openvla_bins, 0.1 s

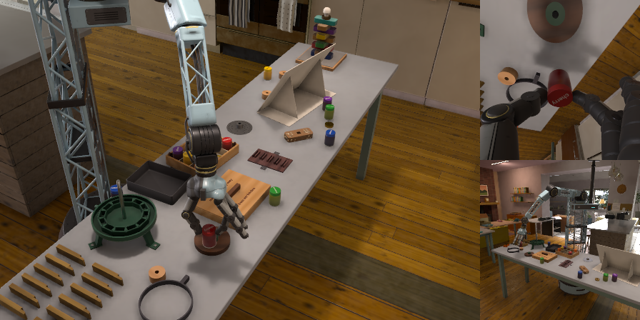R -93 203 1460, 2 94 35, 99 2 -11, 36, tips 0 -31 175, 30 102 173, 0 28 178, -30 109 169. Base. Camera 1194, 1 -81 -59

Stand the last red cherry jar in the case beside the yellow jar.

126 116 145 128 128 128 37 128 128 128 128 128 128 128 128 128 128 128 128 128 128 128
